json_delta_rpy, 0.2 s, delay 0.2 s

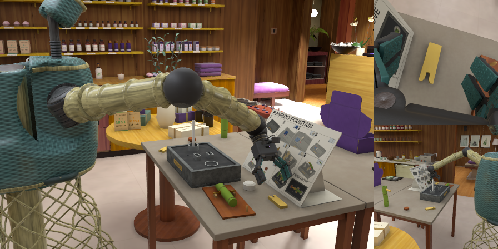R 733 -610 85, -5 -71 -71, -100 8 0, 97. Base. Camera -35 -1578 606, 38 89 -26, 92 -39 0

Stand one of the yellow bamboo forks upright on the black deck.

{"arm": {"position": {"x": 0.3, "y": -0.6, "z": -0.3}, "grip": 0.51}}
